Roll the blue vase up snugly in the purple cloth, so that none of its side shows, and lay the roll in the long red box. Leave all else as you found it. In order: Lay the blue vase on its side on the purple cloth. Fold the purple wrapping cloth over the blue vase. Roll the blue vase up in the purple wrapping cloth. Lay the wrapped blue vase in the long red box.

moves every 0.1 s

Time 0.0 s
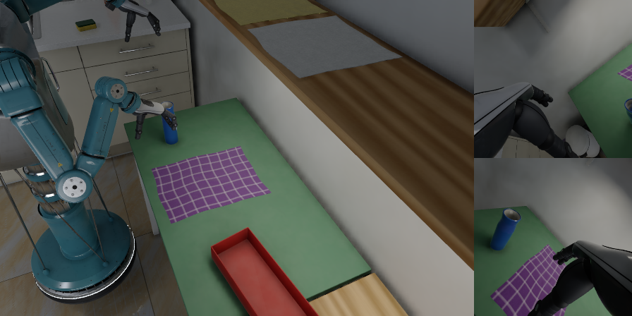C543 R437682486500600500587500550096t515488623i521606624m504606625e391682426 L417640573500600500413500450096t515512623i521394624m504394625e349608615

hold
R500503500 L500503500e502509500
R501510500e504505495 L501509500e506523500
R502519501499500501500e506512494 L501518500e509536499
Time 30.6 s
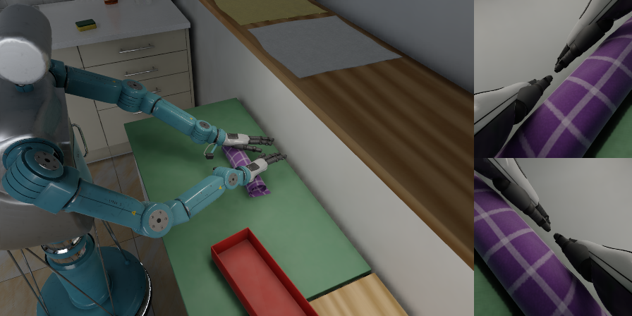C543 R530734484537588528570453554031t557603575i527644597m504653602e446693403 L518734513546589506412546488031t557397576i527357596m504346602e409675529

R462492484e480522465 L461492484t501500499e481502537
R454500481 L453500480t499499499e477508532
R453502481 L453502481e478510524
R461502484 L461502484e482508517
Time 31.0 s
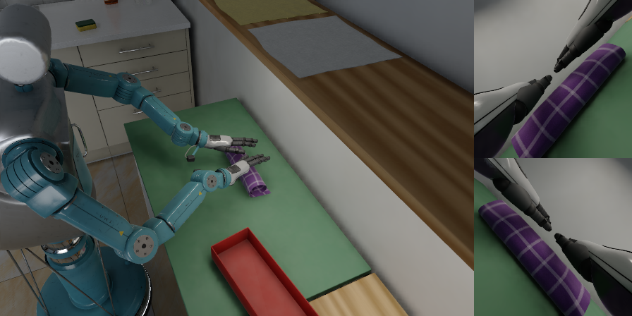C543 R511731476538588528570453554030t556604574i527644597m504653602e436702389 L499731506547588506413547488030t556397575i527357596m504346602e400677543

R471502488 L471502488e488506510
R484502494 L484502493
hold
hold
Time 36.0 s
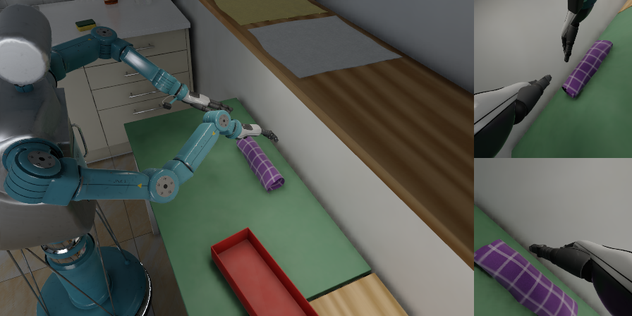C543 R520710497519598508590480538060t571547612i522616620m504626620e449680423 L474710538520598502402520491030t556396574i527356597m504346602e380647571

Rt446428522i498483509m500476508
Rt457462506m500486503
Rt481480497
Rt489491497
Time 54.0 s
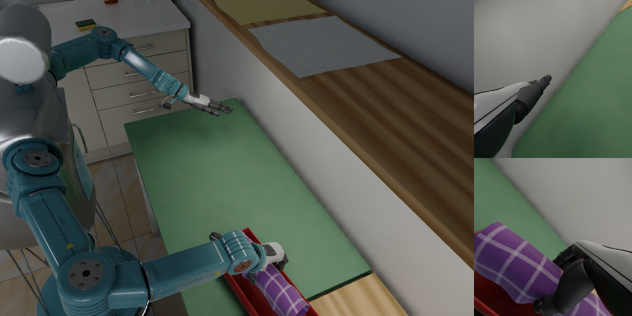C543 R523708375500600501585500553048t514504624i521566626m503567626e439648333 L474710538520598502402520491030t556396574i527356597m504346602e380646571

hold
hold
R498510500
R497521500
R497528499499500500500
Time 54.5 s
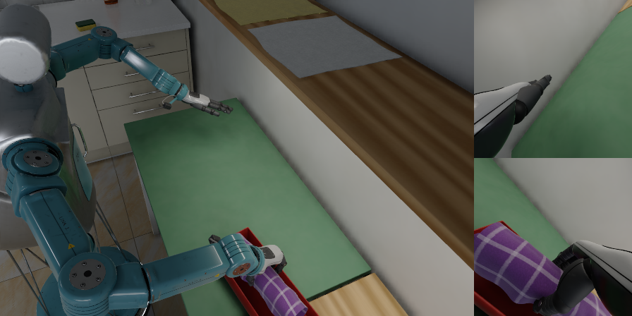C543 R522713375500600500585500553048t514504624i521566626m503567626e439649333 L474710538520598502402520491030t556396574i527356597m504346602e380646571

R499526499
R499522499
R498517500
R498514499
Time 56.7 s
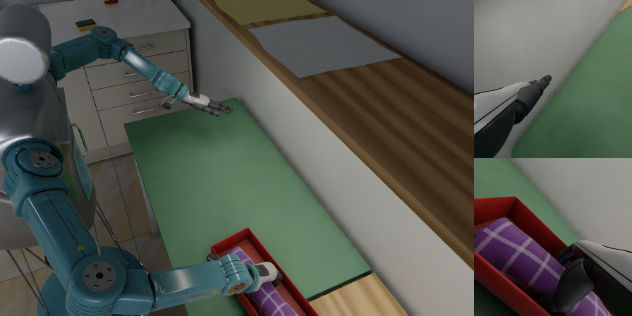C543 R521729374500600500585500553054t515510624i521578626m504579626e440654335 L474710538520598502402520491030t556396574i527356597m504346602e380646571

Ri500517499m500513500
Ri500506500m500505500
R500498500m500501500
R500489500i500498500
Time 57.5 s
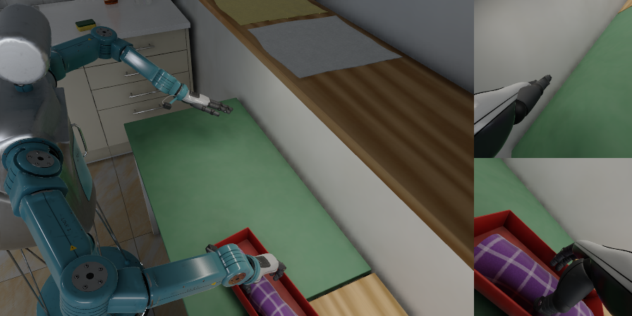C543 R521718374500600500585500553066t515506624i521587625m504587625e438651333 L474710538520598502402520491030t556396574i527356597m504346602e380646571

R499472499
R496466499
R493460497
R492457497
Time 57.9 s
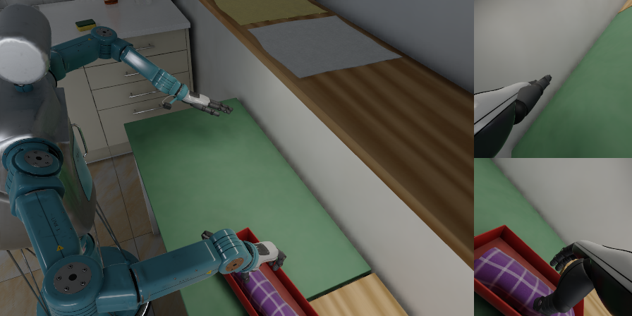C543 R518703373500600499585500553066t515506624i521587625m504587625e435646330 L474710538520598502402520491030t556396574i527356597m504346602e380646571

R492458497
R494465497
R495475498
R497487499
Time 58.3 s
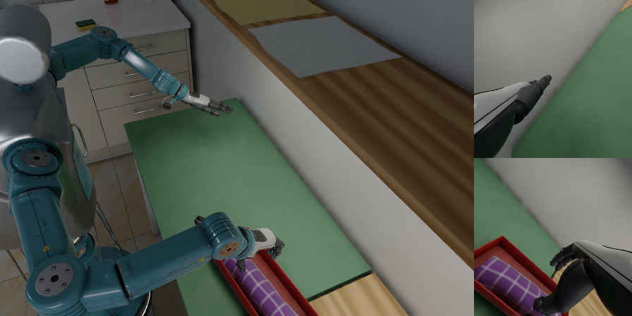C543 R516690372500600500585500553066t515506624i521587625m504587625e432642328 L474710538520598502402520491030t556396574i527356597m504346602e380646571

hold
hold
hold
hold
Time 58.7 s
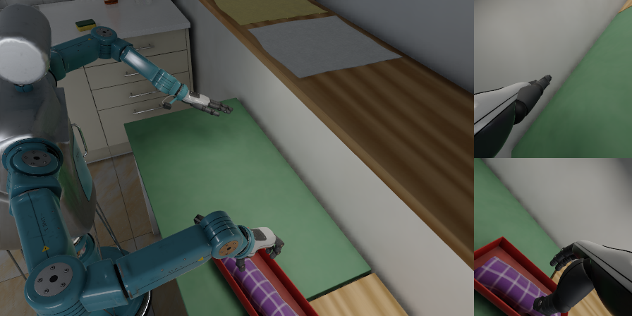C543 R516689372500600500585500553066t515506624i521587625m504587625e431642327 L474710538520598502402520491030t556396574i527356597m504346602e380646571

hold
hold
hold
hold
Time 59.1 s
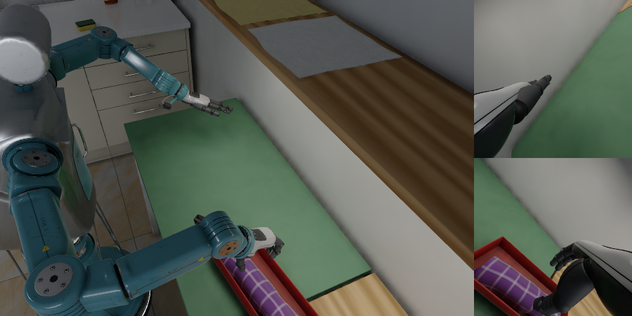C543 R516689372500600500585500553066t515506624i521587625m504587625e431642327 L474710538520598502402520491030t556396574i527356597m504346602e380646571

done
